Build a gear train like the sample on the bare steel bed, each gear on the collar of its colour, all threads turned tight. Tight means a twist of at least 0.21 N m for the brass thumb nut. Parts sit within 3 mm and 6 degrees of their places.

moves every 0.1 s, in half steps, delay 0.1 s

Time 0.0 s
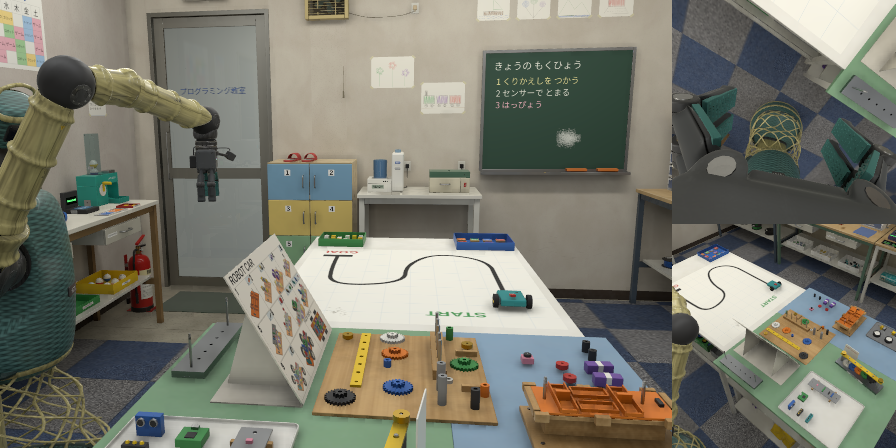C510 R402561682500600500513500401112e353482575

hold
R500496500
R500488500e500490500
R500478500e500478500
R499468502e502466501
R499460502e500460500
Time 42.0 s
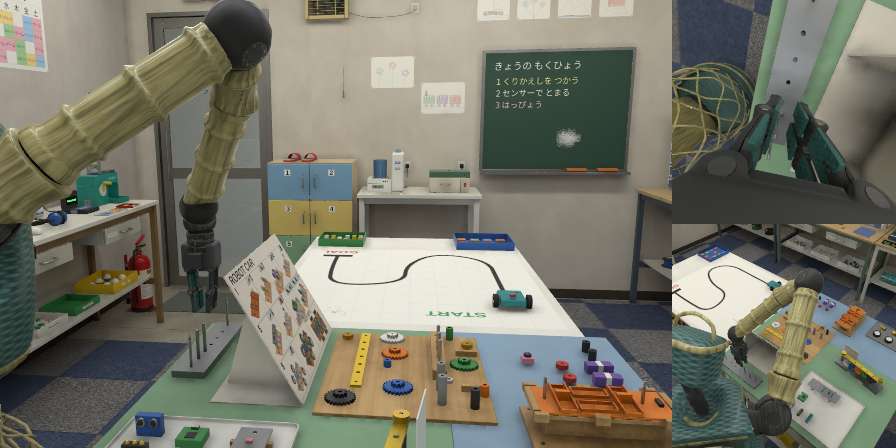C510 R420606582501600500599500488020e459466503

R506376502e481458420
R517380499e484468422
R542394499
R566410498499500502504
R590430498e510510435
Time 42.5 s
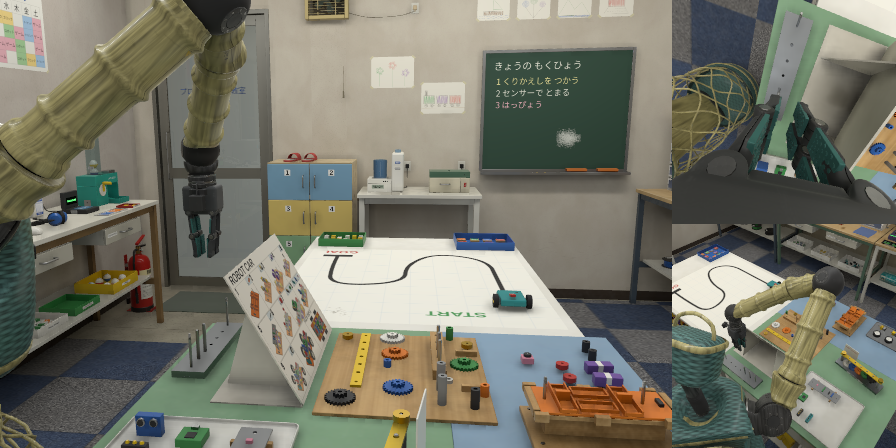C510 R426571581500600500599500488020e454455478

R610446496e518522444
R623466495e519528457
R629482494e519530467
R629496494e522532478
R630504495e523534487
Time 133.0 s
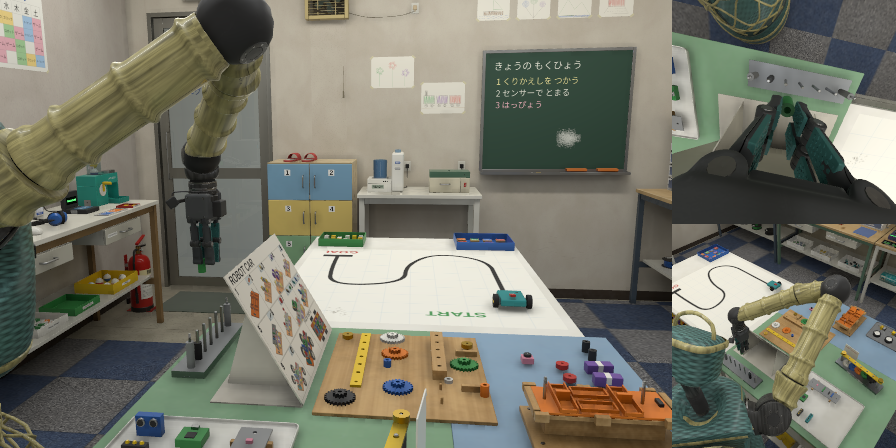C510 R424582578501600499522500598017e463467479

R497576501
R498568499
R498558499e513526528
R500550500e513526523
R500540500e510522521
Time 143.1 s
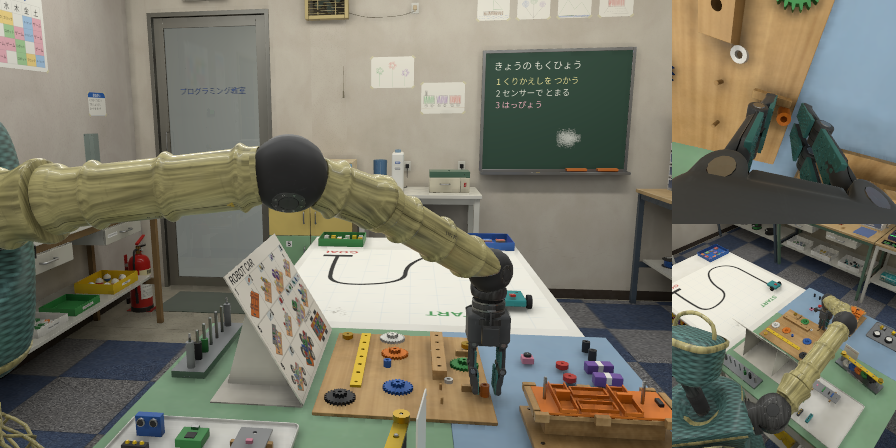C510 R574633526500600500599500489030e483522467

R499498502500500500500
hold
hold
hold
R497470501
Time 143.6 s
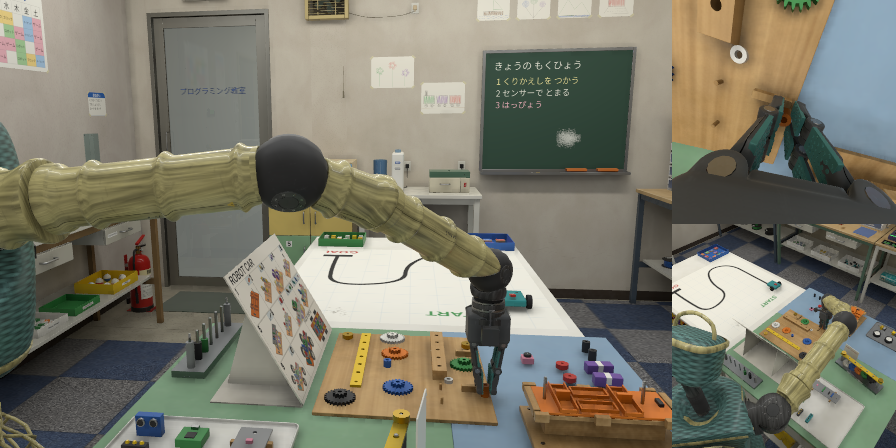C510 R574633526500600500599500489013e483522468

R493442503e493470478
R476416511
R455408518
R435402529
R420404533e476428460
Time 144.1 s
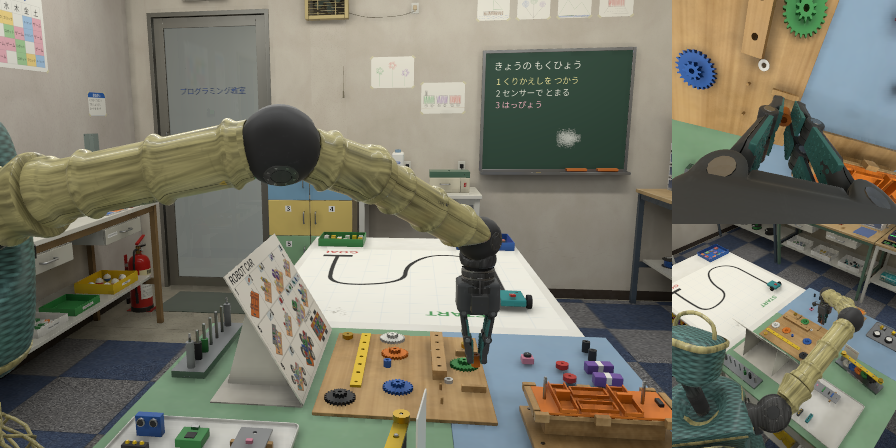C510 R565612529501600500599499489013e479507459

R412408535e474434459
R408414537e473438465
R406416541e473442472
R403418541
R400422542
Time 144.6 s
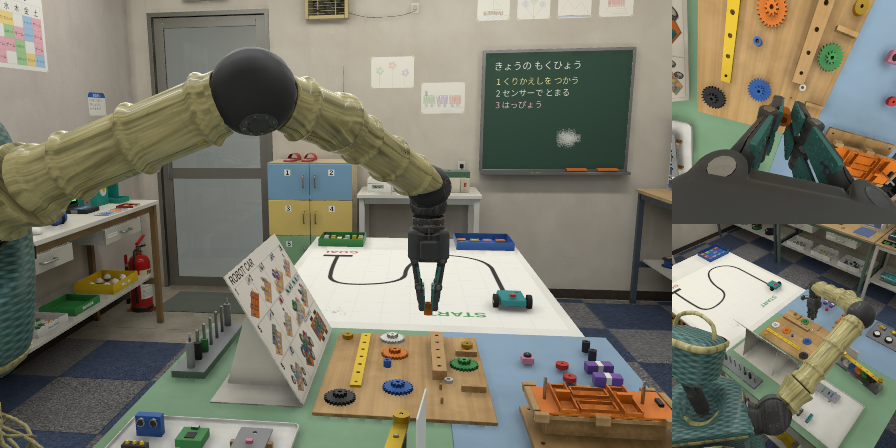C510 R541589540501600500599499489013e472490450

R397426542e474450485
R397430542e476454489
R396432544e476454493
R394436545e476454501
R391440545e475454505
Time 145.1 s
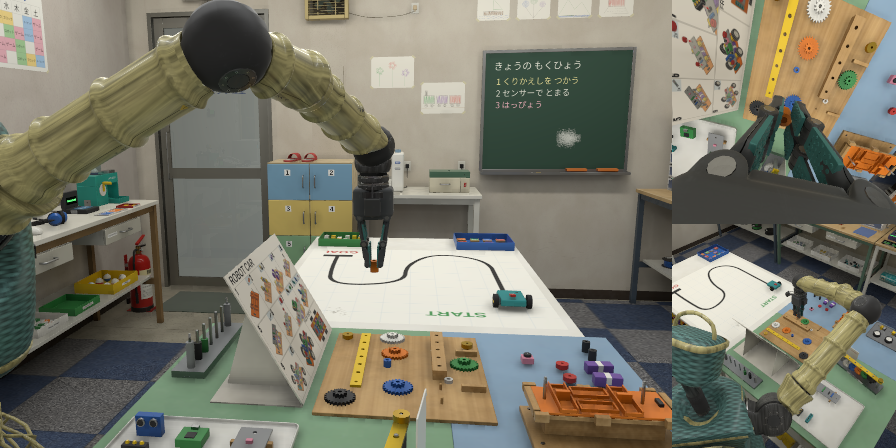C510 R513570551501600500599499489013e464476447

R390442547e475454509
R389446548e476454515
R386452549e477454521
R384456548e476454525
R383462550e475456531
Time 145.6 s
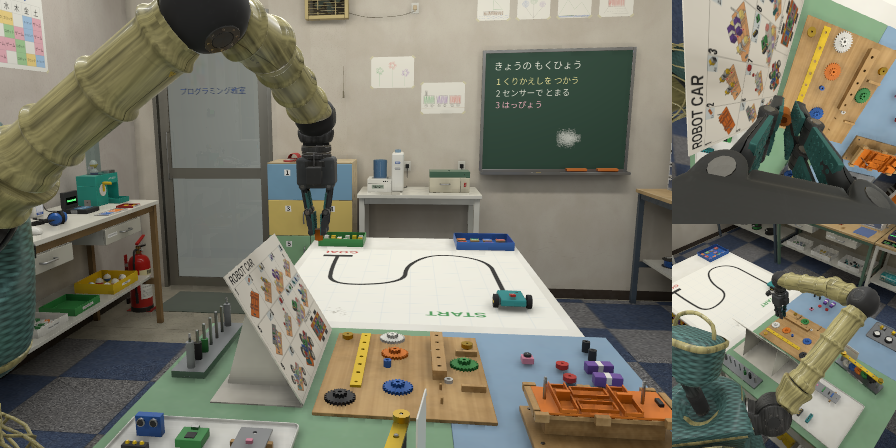C510 R483557563501600500599499489013e457463451

R382470551e476458537
R379482552e477460545
R379494552501500503500e477460552
R379508552e479464561
R381524548e482470570
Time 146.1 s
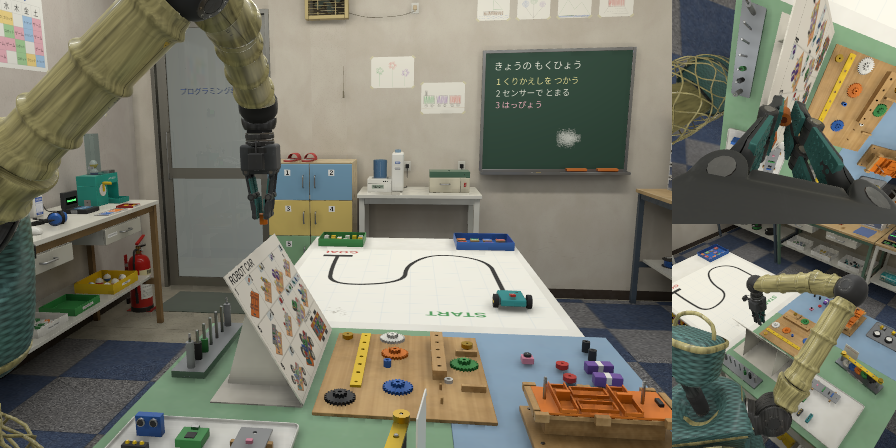C510 R455553575501600500599499489013e452454461

R388548546e487478578
R400568542e491488585
R417584534e498500590
R433594528e502508588
R451598520e507516584
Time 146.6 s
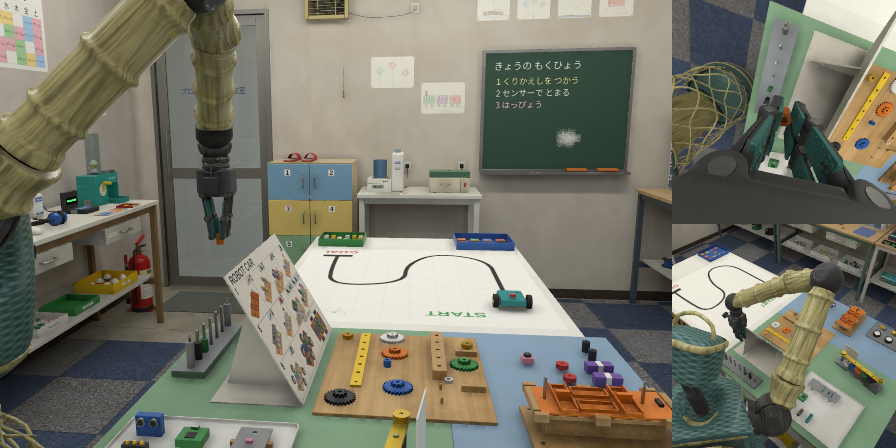C510 R428569586501600499599499489012e448448483

R465598513e508522578
R477592509e507524569
R486584507e507526562
R491574503e507526555
R494568501e506524549
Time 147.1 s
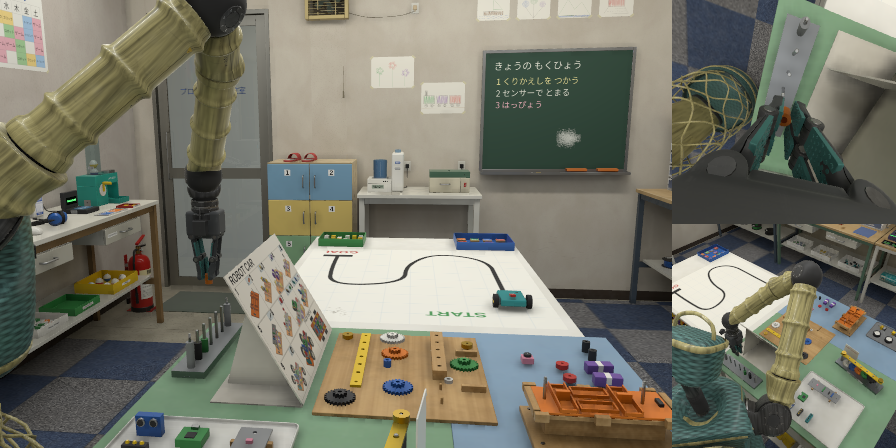C510 R421593589500600500599500489012e449454504

R497558501e506522542
R497550501e505520537
R497540501
R500532500
R500520500
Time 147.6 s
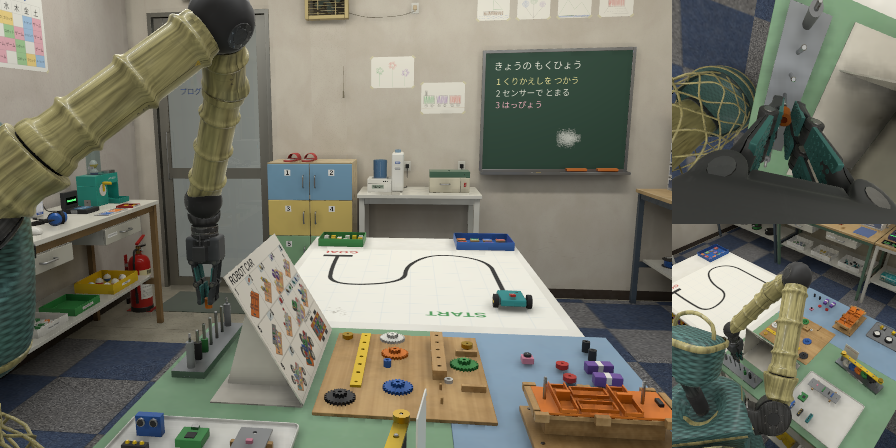C510 R421608589500600500599500489012e451460515

R500514500
R500508500
hold
hold
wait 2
R500502500
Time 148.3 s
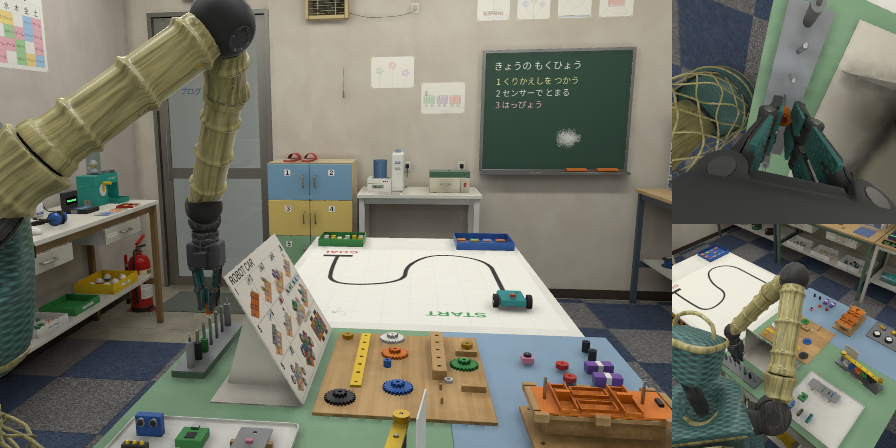C510 R421610589500600500599500489012e451461518

R500506500
R500510500
R500512500
R500512500
R500510500
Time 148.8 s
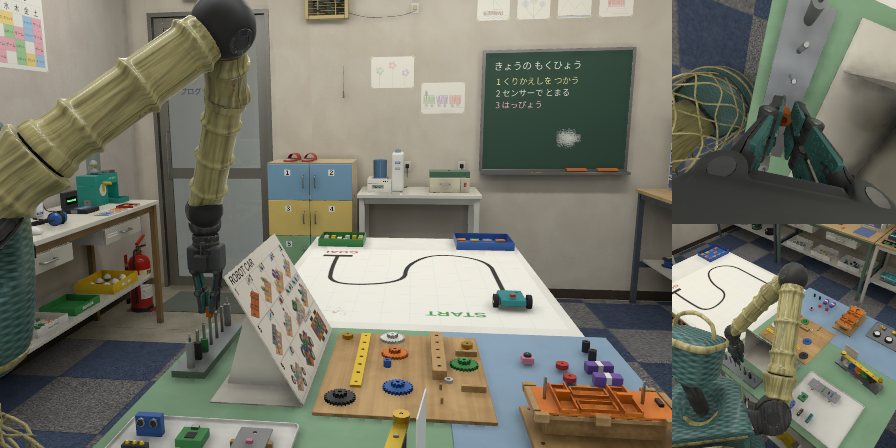C510 R421613589500600500599500489012e451462520

R500510500e504508505
Re503508502
hold
R498500499
hold
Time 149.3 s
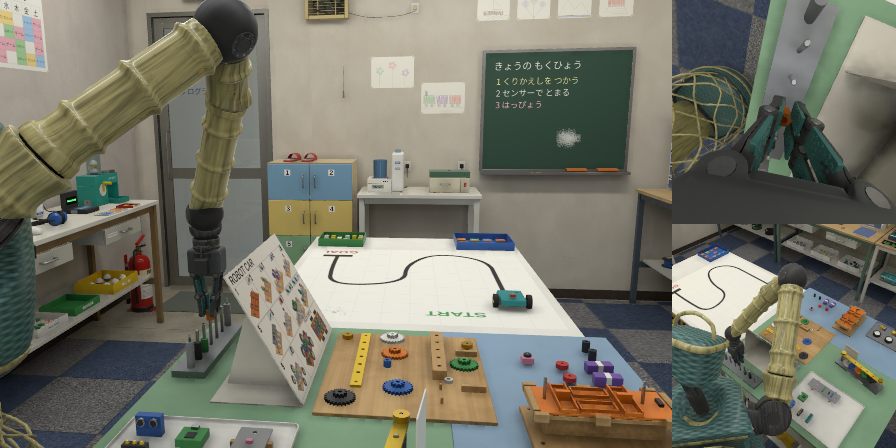C510 R421614589500600500599500489012e451463520

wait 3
R500500500
hold
hold
R500524500
R500546500
R499552502e505528537
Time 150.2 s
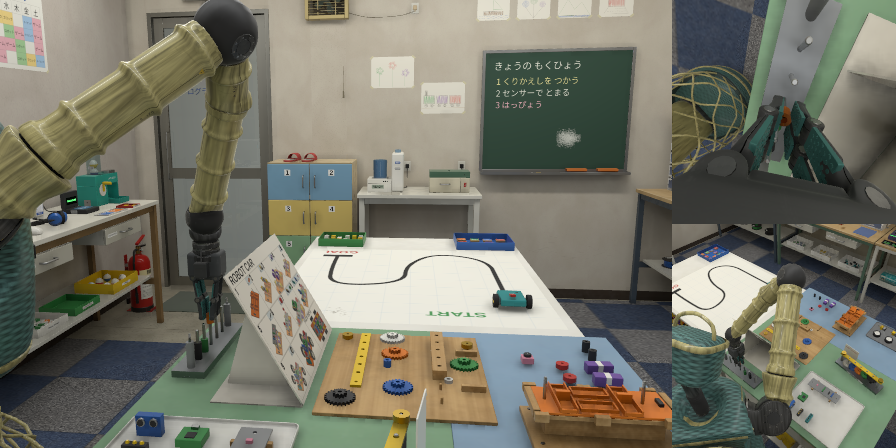C510 R421620589500600500599500489012e451465524

R500546500e505526532
R499540497e500522529
R500530500e499516523
R500522500e499514519
R500516500
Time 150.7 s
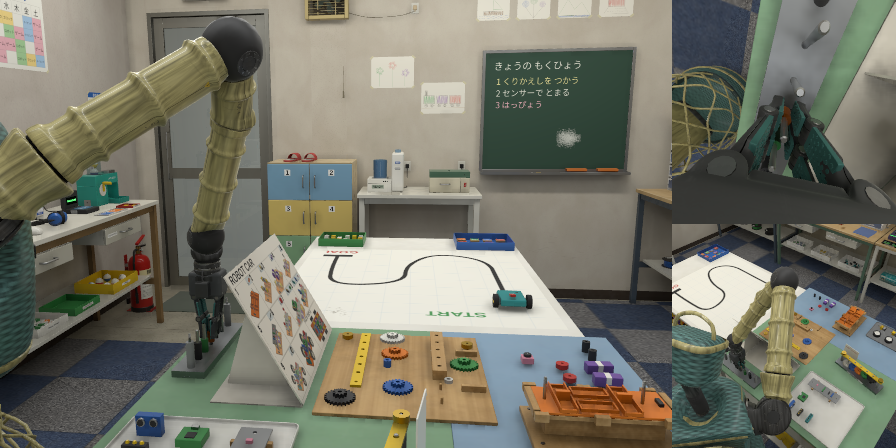C510 R421629589500600500599500489012e452471530

hold
hold
hold
R500500500500500500514
hold
hold
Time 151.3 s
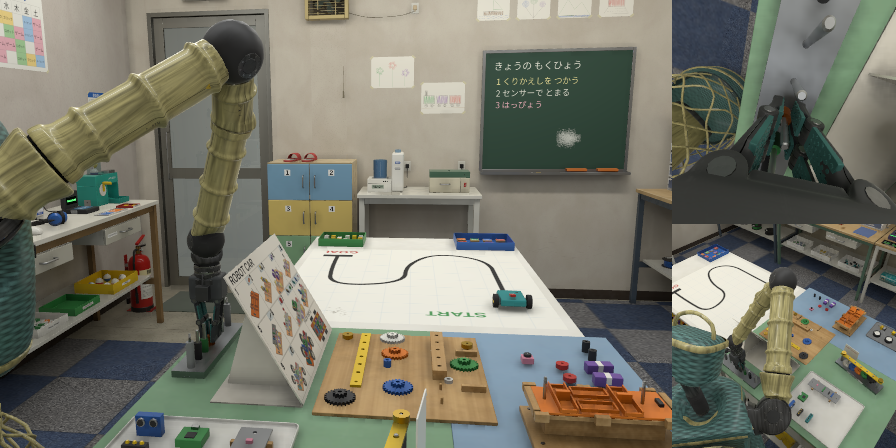C510 R421630589500600500599500489017e452472532

hold
hold
hold
R500470500
R500438500e497464455
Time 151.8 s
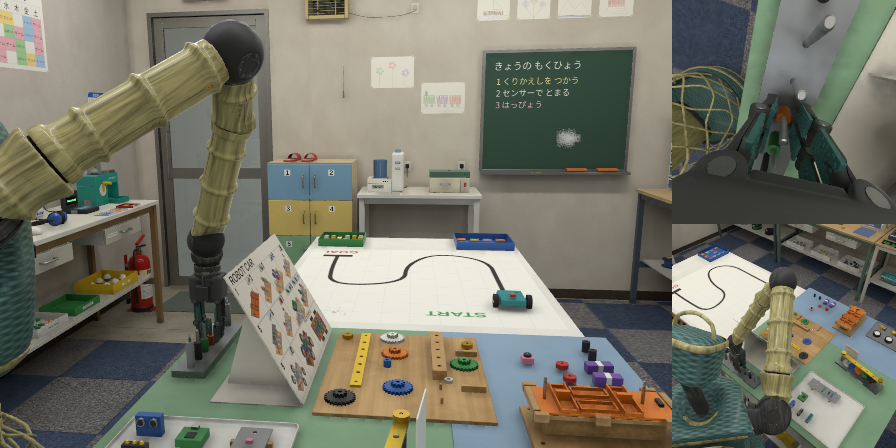C510 R421630589500600500599500489027e452472532

R498404499e496448430
R498386499e496444416
R503374499e494444407
R507370500497500501503e494450405
R514370497e492458403
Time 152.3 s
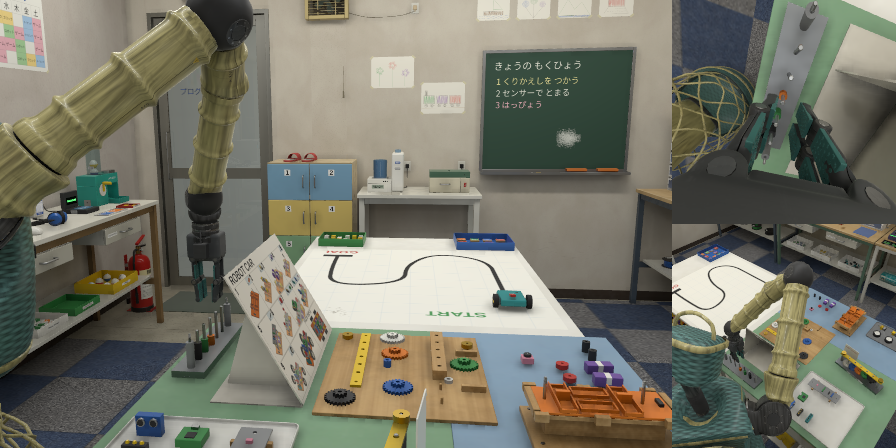C510 R422601589500600501599500489027e451458513

R521372494e492464403
R533376493500500500500e494472405
R548384489e496480408
R566400484e502494415
R583418480e509504422
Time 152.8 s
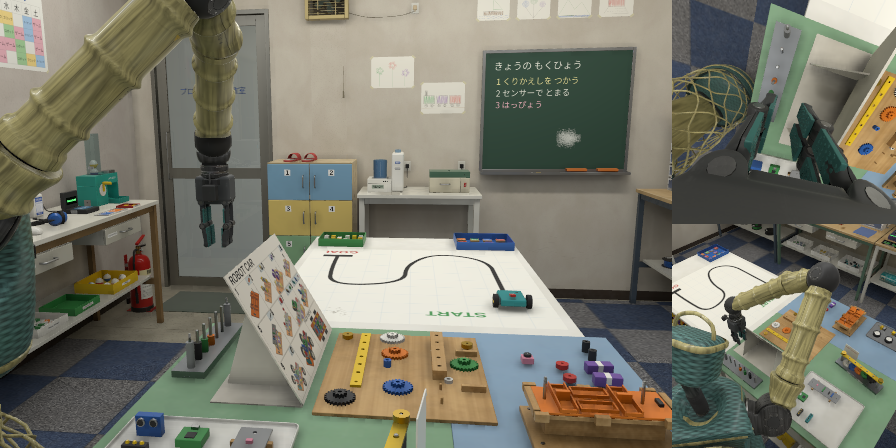C510 R431568586500600501599500489030e449449487

R600446475e517518432
R611472473e523528443
R620502471e529536457
R623524471e532542466
R619544469e535546476
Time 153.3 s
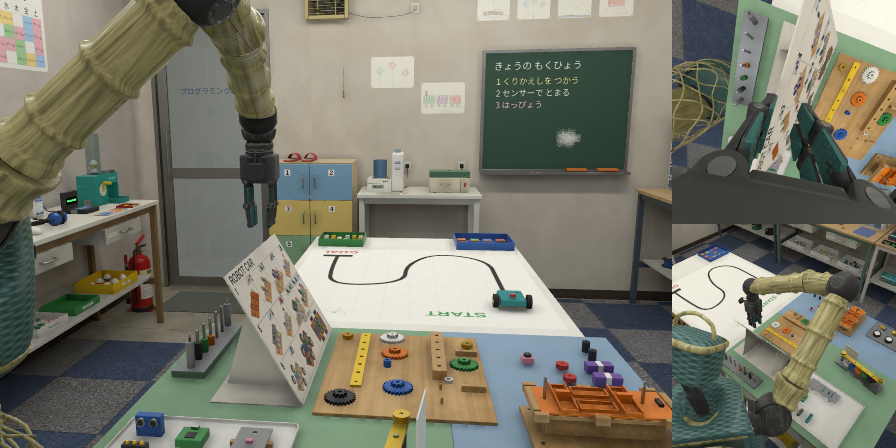C510 R459559579500600500599500489030e454455469

R616556469e535548483
R611568470e534550492
R607574473e534552496
R603578475e533552500
R599584474e534554503
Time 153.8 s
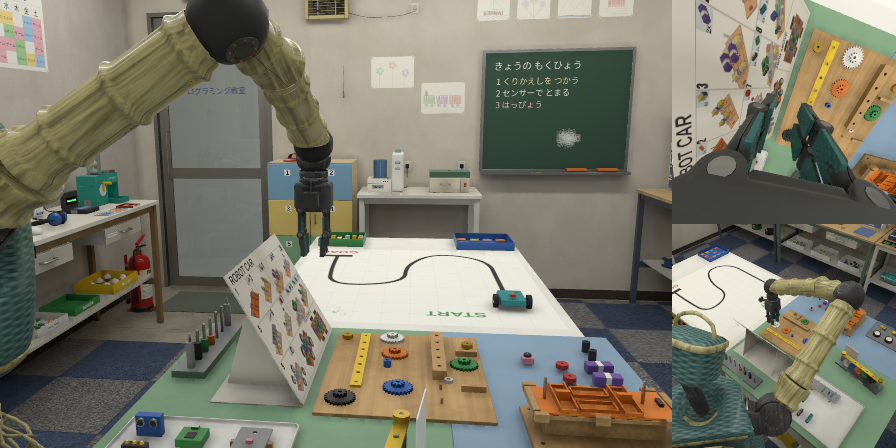C510 R489575571499600500599501489030e463468464

R594590474e533558508
R593592475e531558511
R588596477e531560515
R581598479e529562517
R571596480e527560520
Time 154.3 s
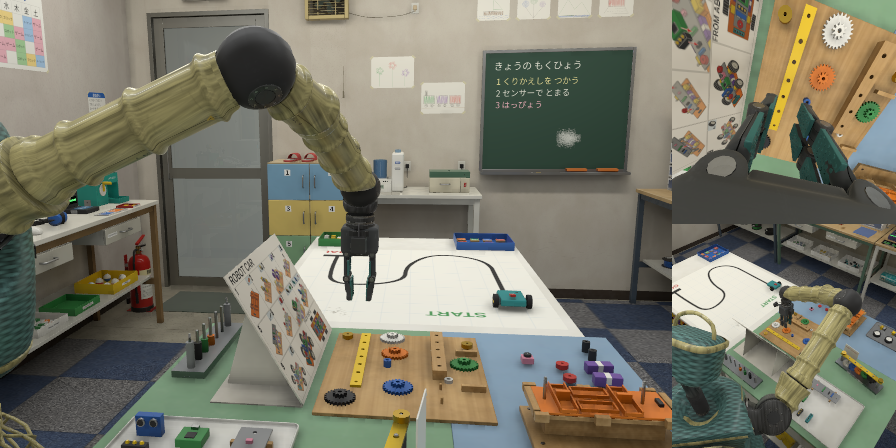C510 R516602565499600500599501489030e474488468

R562590483e523556520
R544580488e518548519
R529572493e516542520
R515562496e512534518
R506552499e508526513
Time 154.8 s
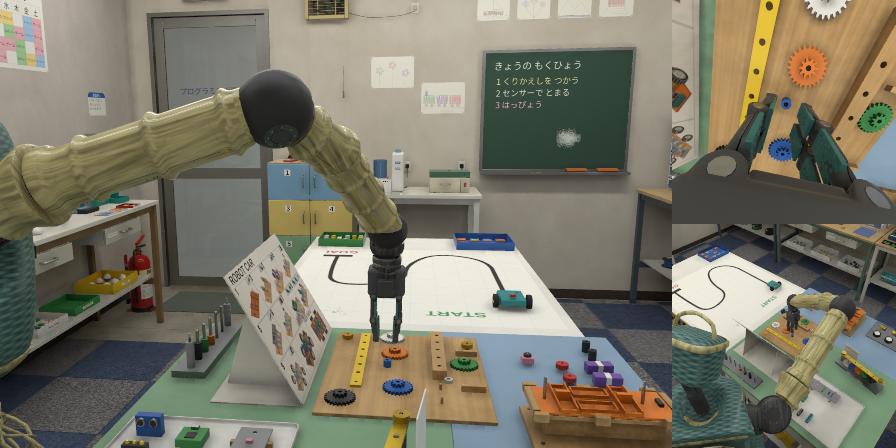C510 R527621562499600500599501489030e478498472

R500536500e506518509
R498522499
R498510499
hold
R499500502
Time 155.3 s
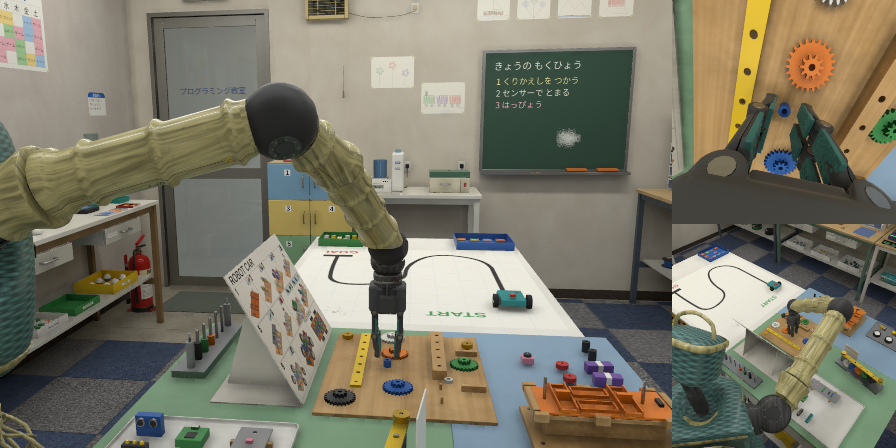C510 R527629562500600500599500489030e480503475

hold
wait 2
R500510500
R500522500
R499528502
R499524502
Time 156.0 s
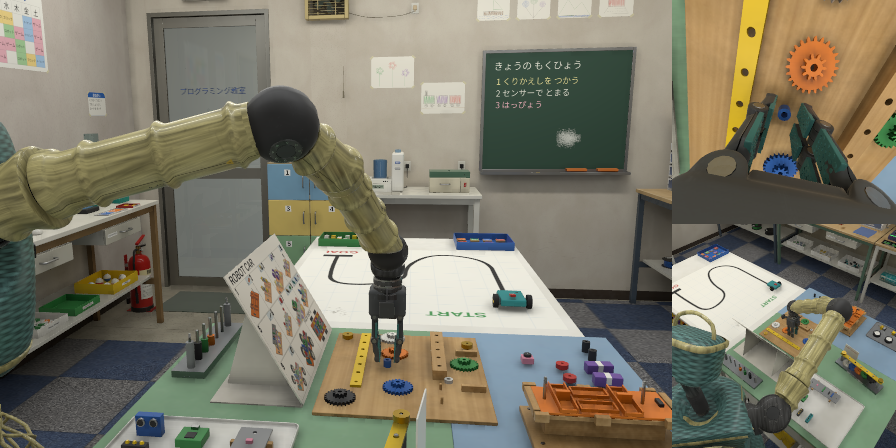C510 R527633562500600500599500489030e480505476

R499520502
R499514502
R499506502
hold
R498498499500500500470
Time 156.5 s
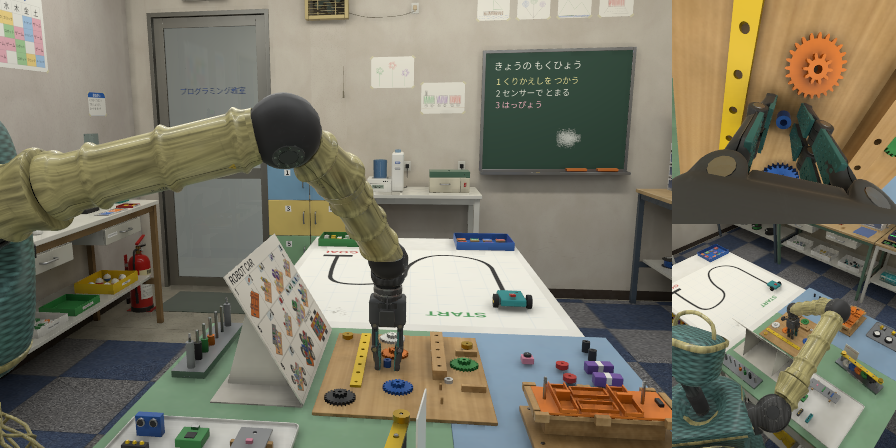C510 R527636562500600500599500489030e481507478

hold
hold
hold
hold
hold
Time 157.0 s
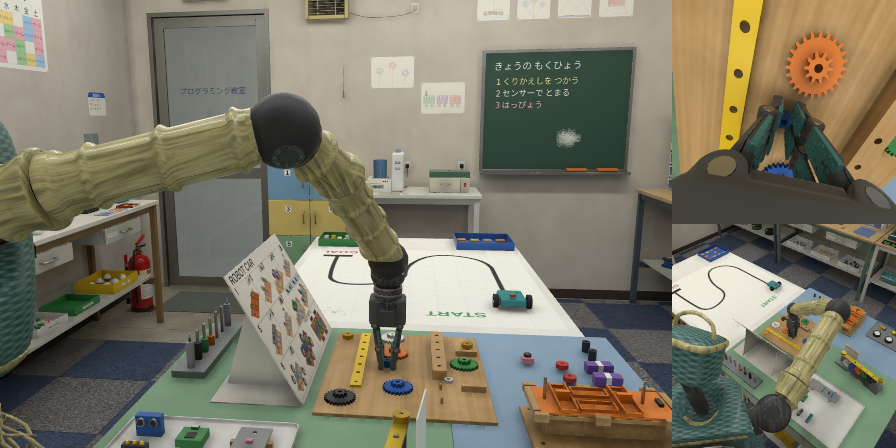C510 R527636562500600500599500489013e481507477

R496472502
R492440504e492470480
R477408509e486454474
R457394515e479438474
R441390521e474430481
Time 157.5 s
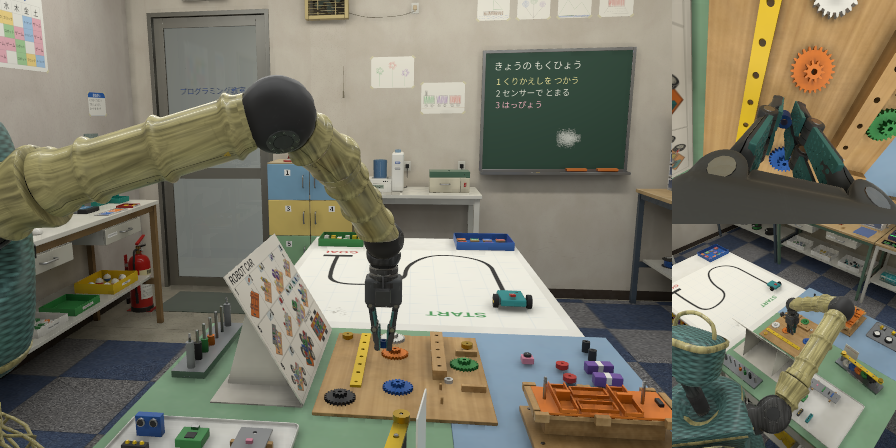C510 R524622563500600500599500489013e479500474

R433392525e474432485
R426396528e473434487
R421400529e472438491
R417404531e470440495
R414406532e469442499
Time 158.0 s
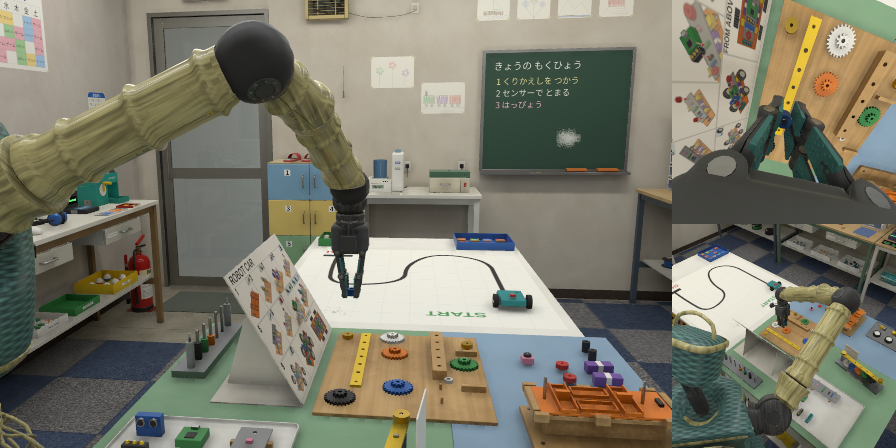C510 R503591571501600500599499489013e470479469

R410408534e468442505
R406412533e467444507
R402418536e466448511
R401424537e467450517
R397430540e467450521
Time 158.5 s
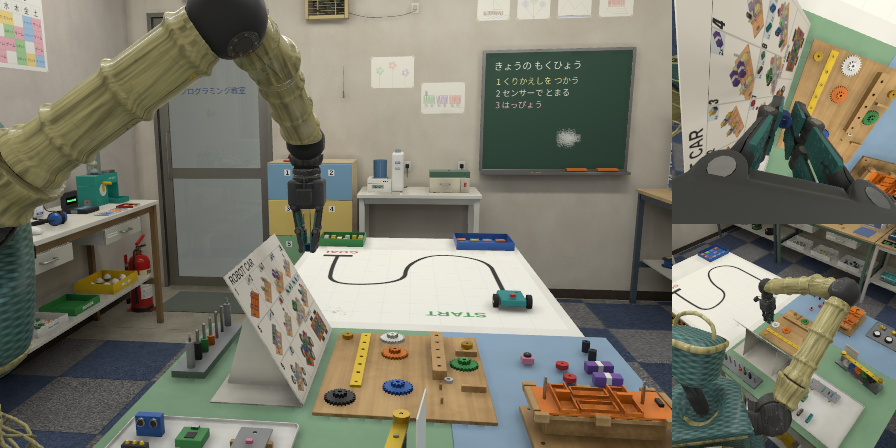C510 R478568580501600500599499489013e460463471

R391436541e465452527
R386450542e465454534
R383464542e465458542
R386486542e470466549
R390510540e476474558
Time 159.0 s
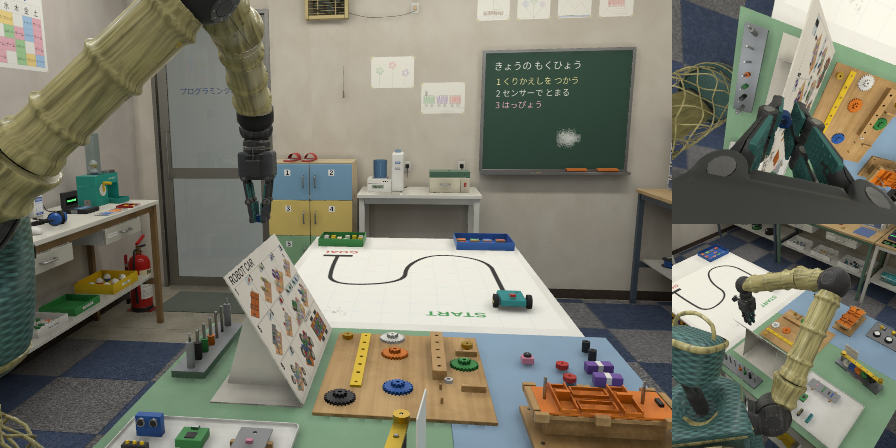C510 R448557590501600500599499489013e450451481

R401540537e482486567
R413566533e489498574
R432590527e497510577
R447602518e501518578
R463604512e506526574
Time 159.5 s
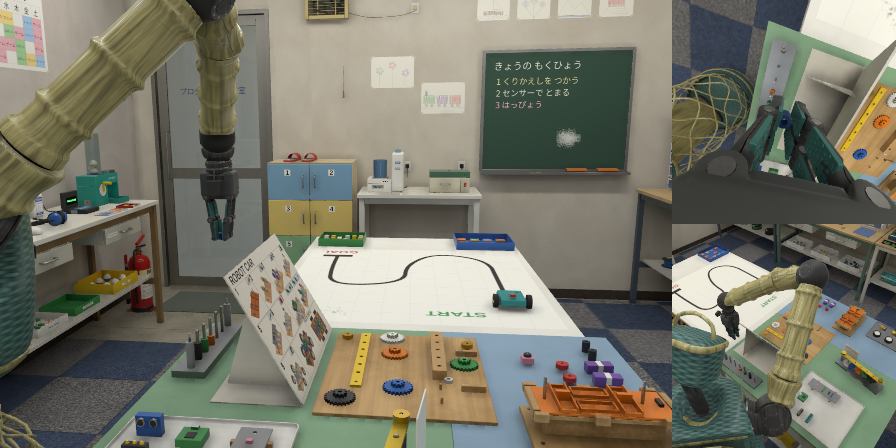C510 R428572598501600499599499489013e447449497

R475600509e508530568
R482592505e508530560
R489586502e507530555
R494576501e506528549
R496568502e505526544
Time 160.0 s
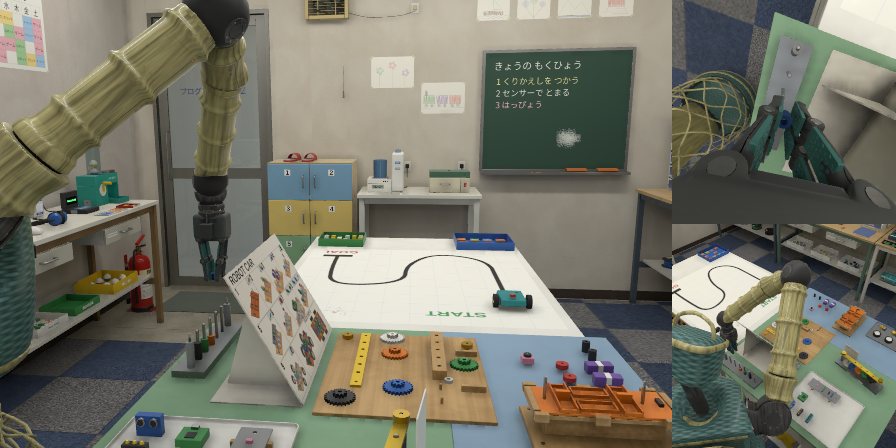C510 R423599600500600500599500489013e449459517

R497558501e502524537
R498550499e501522532
R500538500e501516524
R498530499e501514520
R498522499
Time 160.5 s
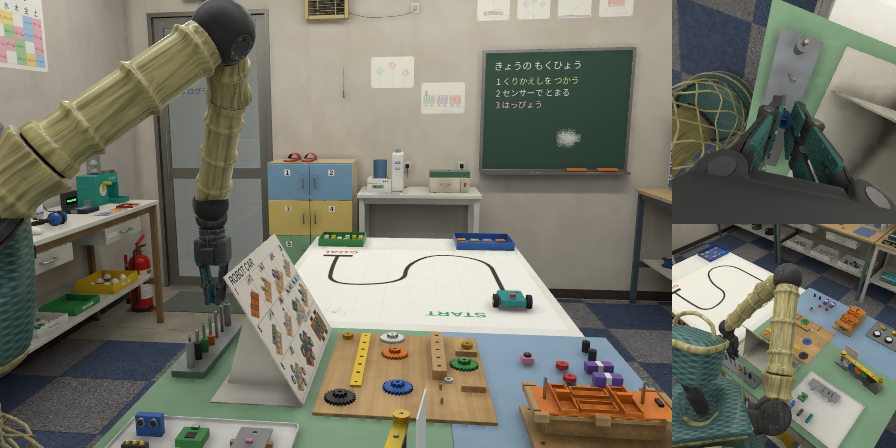C510 R422611600500600500599500489013e450463524

R500514500
R500506500
R500502500
hold
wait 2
R500504500
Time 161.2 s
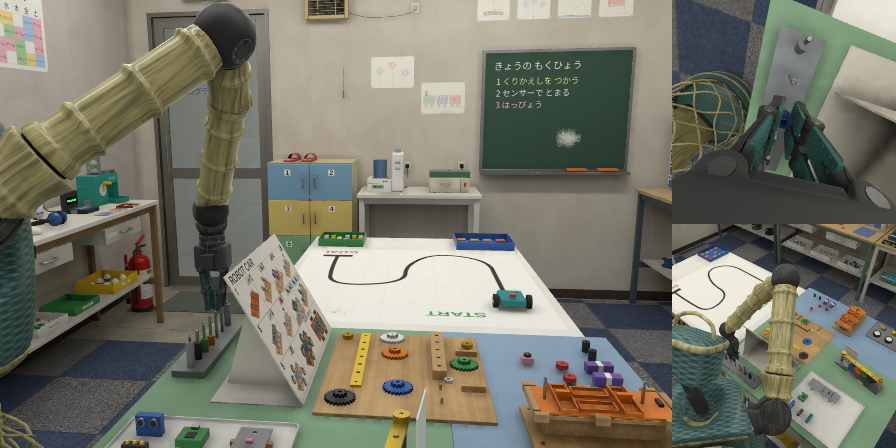C510 R422614600500600500599500489013e450465527

R497508501
R497510501
R500510500
R500512500
R500512500
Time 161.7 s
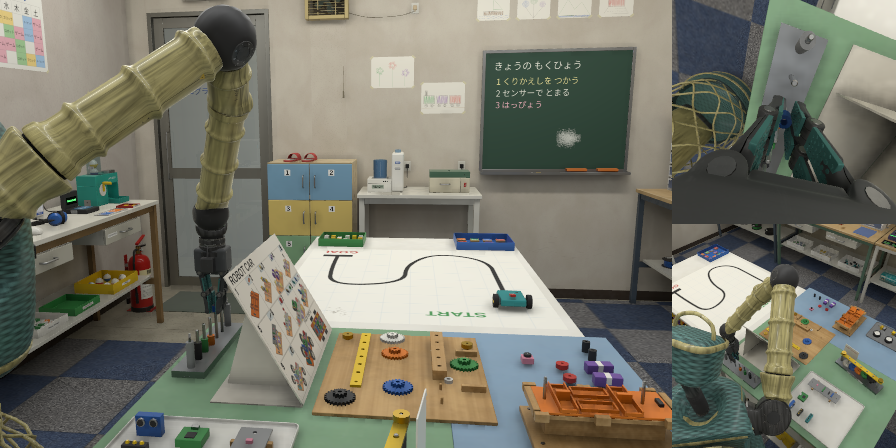C510 R422616600500600500599500489013e450466528

R499510502
hold
hold
hold
R498524499
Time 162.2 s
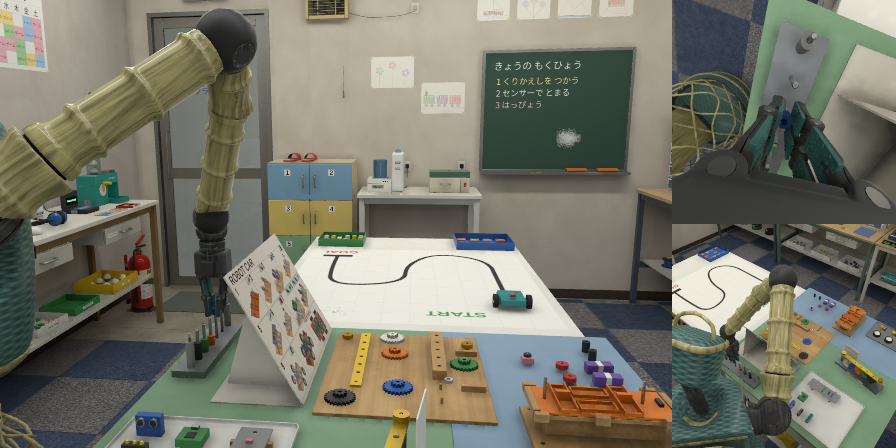C510 R422618600500600500599500489013e449467530

R498546499e506526528
R500554500
R501548498
R498538499
R500530500
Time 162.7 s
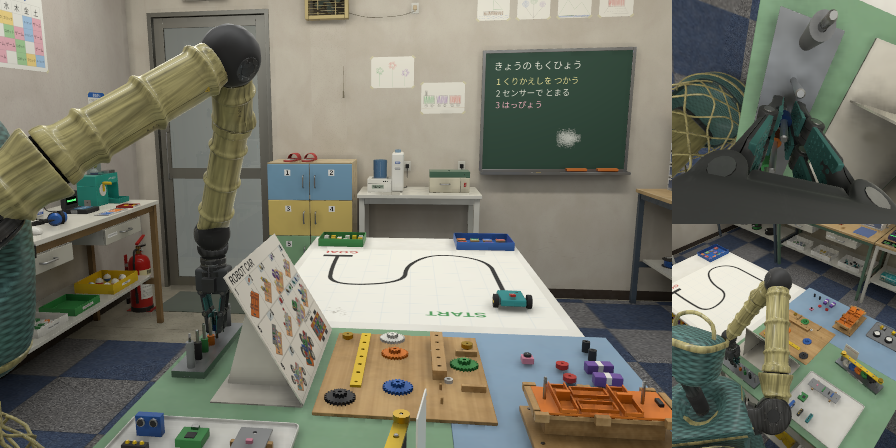C510 R422630600500600500599500489013e450473537

R500522500
R500514500
R500506500
hold
hold
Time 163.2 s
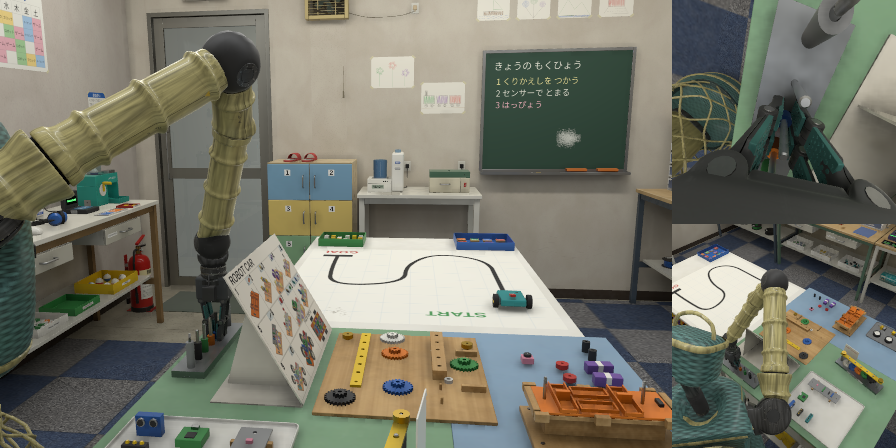C510 R422634600500600500599500489013e449475541

R500502500500500500514
hold
hold
hold
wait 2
R500472500e506488477
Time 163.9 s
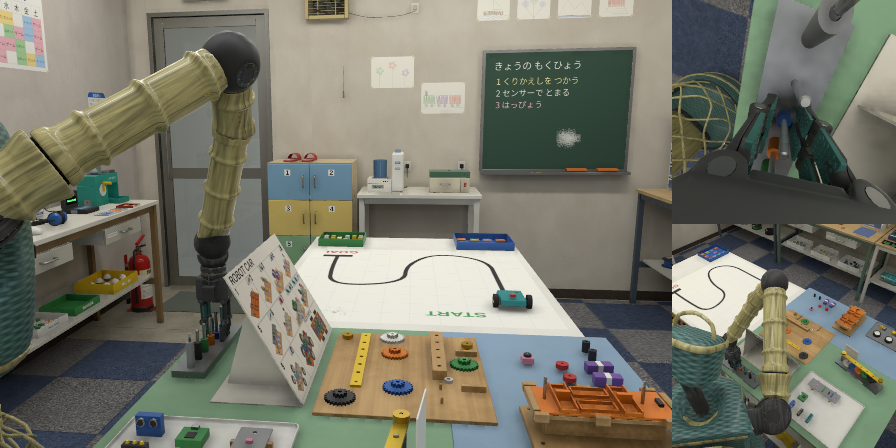C510 R422634600500600500599500489027e449475541

R499440502e507472457
R500406500e502450439
R498386499e498442427
R500374500e495440417
R503372499e494444415
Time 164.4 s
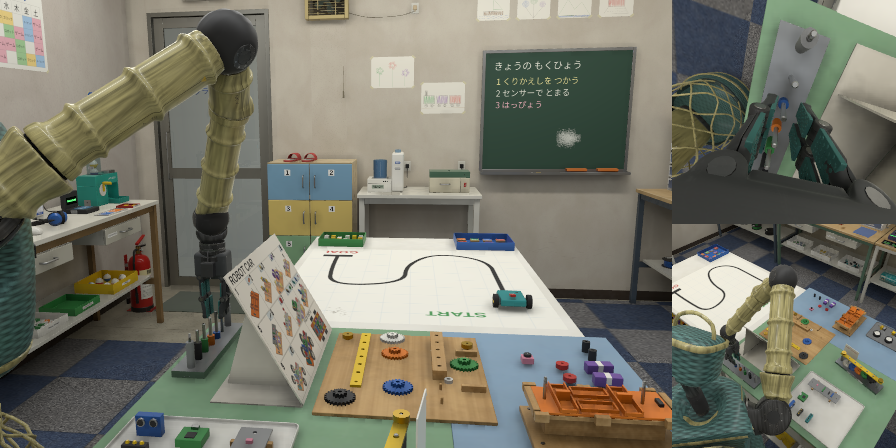C510 R422616600500600500599500489027e450466528

R509372497499498502500e497450411
R517372492499496502503e499458411
R529376488500492500500e501466407
R540380483500490500500e503476406
R557390475497490501500e508490405
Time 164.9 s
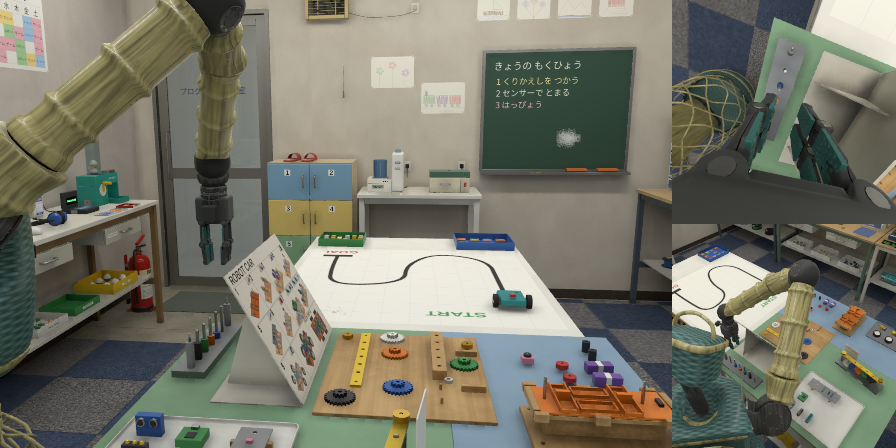C510 R427578597500600501600500493030e449451498

R573400469497488501500e513500405
R590422462499486502500e518510408
R602440455500484500500e523520415
R611462452498484499500e526530421
R618482449498484499500e529538431
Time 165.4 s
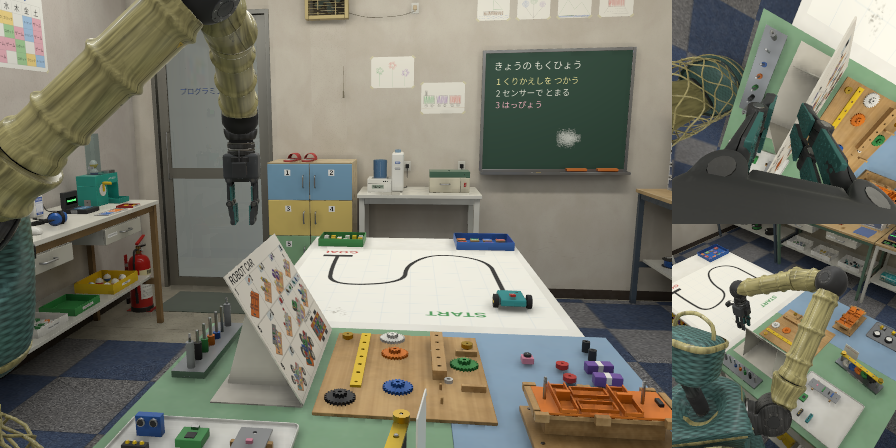C510 R450556587500600501600500506030e454455473

R619502447498482499500e529544438
R619514447498482499500e528546447
R616526448498482499500e528548454
R615534449499480497500e529550459
R613542450499482497500e528550466
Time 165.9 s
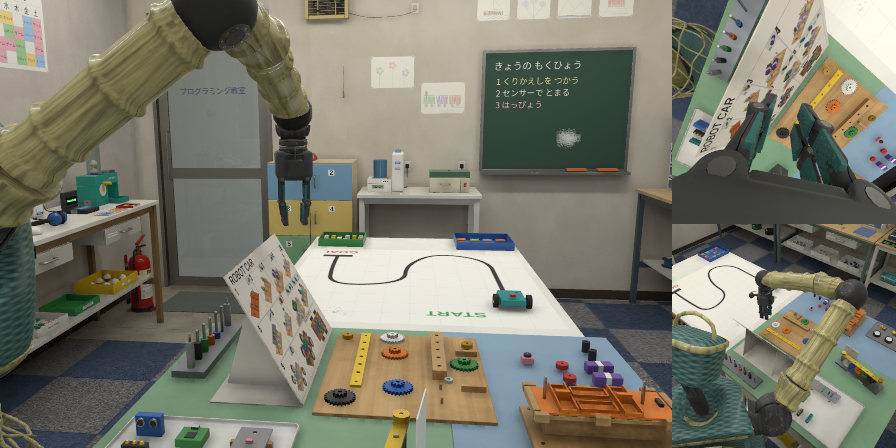C510 R481558573499600500597501523030e462468459

R613548450498482499500e526550472
R610556450498482499500e524552478
R608560454499484497500e524552482
R605562454499484497500e523550487
R603566453499484497500e523550491
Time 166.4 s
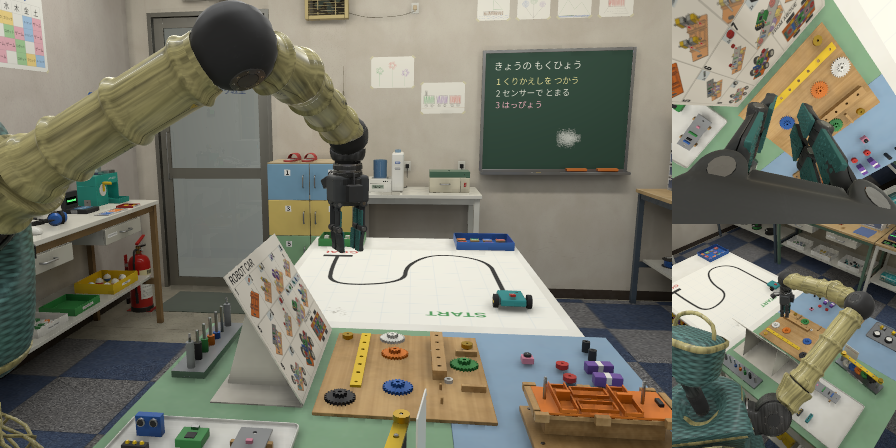C510 R508570562499600500593501537030e468479454

R600572454499488497500e523550498
R599574455499490497500e522552503
R595578458501490498500
R593582458501492498500
R590584459
